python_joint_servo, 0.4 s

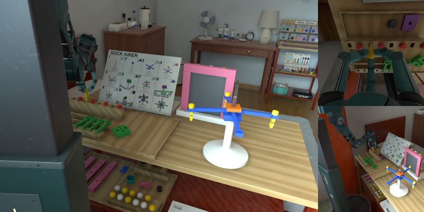R joints -5 24 81 23 -72 144, 564 80 909, 0 0 -100, -76 -65 0, 15, tips 0 -15 151, 14 8 151, -13 7 151. Torso joints 771. Base. Camera -529 -294 1340, 91 1 -42, 3 -100 3
arm.servo_j([-0.080, 0.412, 1.418, 0.405, -1.254, 2.507])
arm.gripper.move(0.015)
arm.move_thumb(0.000, -0.015, 0.151)
arm.move_index(0.014, 0.008, 0.151)
arm.move_middle(-0.013, 0.007, 0.151)
torso.move(0.771)
base.move(0.000, 0.000, 0.000)

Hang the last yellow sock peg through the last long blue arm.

arm.servo_j([0.080, 0.289, 1.818, 0.416, -1.513, 2.577])
arm.gripper.move(0.001)
arm.move_thumb(0.000, -0.003, 0.146)
arm.move_index(-0.002, -0.001, 0.142)
arm.move_middle(0.003, -0.002, 0.142)
base.move(0.000, 0.000, 0.001)
